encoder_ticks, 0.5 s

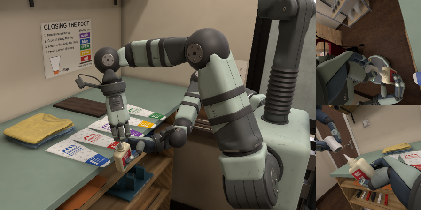R joints 106 23 51 125 -30 48 -19, 455 111 863, 11 95 -30, 98 -5 18, 22, tips 12 19 104, 17 54 105, 3 54 105, -12 54 102. L joints 159 -4 17 87 55 -88 90, 438 159 969, 11 -40 -91, 62 -68 38, 16, tips 14 -25 104, 19 -54 105, 4 -54 105, -11 -49 102. Torso joints 533. Base. Camera 41 782 1331, 38 -85 -35, -90 -43 4
3255,2309,2626,3467,1707,2596,1835,22,12,19,104,17,54,105,3,54,105,-12,54,102,3855,1997,2246,3040,2675,1052,3075,16,14,-25,104,19,-54,105,4,-54,105,-11,-49,102,533,0,0,2048

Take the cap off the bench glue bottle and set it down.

3254,2307,2626,3465,1707,2595,1835,7,14,49,93,16,37,99,3,46,102,-10,48,100,3985,2213,2464,3325,2685,1554,2744,2,15,-45,97,17,-42,101,4,-46,102,-11,-50,102,533,0,0,2048
